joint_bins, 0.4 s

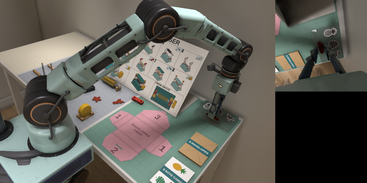R joints 30 49 6 67 -5 64 -113, 584 -281 49, -1 0 -100, 100 -2 -1, 29. Torso joints 266. Base. Camera -168 -470 641, 62 50 -60, 67 -74 8

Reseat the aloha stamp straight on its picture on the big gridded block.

128 128 128 128 128 128 128 0 128 128 128 128
